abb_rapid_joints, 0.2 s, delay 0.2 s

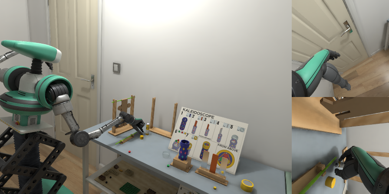R joints 14 24 17 98 22 -56 -54, 561 -486 24, 30 -58 -76, 89 46 0, 16, tips 15 25 124, 15 68 125, 6 43 74, -10 40 66, -22 39 59. L joints 77 110 -36 112 105 -80 9, 381 462 380, 0 0 -100, -100 0 0, 96, tips 15 12 123, 21 -106 124, 4 -106 125, -13 -107 122, -28 -104 102. Torso joints 208. Base. Camera -552 -1209 677, 81 52 -27, 56 -83 8
T_ROB_R: MoveAbsJ [14.0,24.4,17.0,98.1,21.6,-55.8,-53.7], vmax, fine, tool0;
T_ROB_R: g_MoveTo 15.9;
T_ROB_R: Set_thumb [15.2,25.0,124.5];
T_ROB_R: Set_index [15.5,68.4,125.5];
T_ROB_R: Set_middle [6.5,43.4,74.3];
T_ROB_R: Set_ring [-9.8,40.5,66.2];
T_ROB_R: Set_little [-21.5,39.0,59.5];
T_ROB_L: MoveAbsJ [77.5,110.4,-36.1,111.9,105.1,-80.4,9.3], vmax, fine, tool0;
T_ROB_L: g_MoveTo 96.0;
T_ROB_L: Set_thumb [15.0,12.0,123.1];
T_ROB_L: Set_index [21.1,-105.7,124.2];
T_ROB_L: Set_middle [4.0,-106.2,125.3];
T_ROB_L: Set_ring [-12.6,-106.9,121.5];
T_ROB_L: Set_little [-28.2,-104.4,102.2];
Set_torso [207.7];
Set_base [0.0,0.0,0.0];

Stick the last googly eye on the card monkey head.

T_ROB_R: MoveAbsJ [13.8,24.1,16.8,97.3,21.5,-54.7,-53.9], vmax, fine, tool0;
T_ROB_R: g_MoveTo 15.7;
T_ROB_R: Set_thumb [15.3,24.6,124.0];
T_ROB_R: Set_index [15.4,68.7,125.5];
T_ROB_R: Set_middle [6.4,43.4,74.7];
T_ROB_R: Set_ring [-10.3,40.5,66.2];
T_ROB_R: Set_little [-21.2,38.7,59.8];
Set_base [-0.2,0.0,0.0];
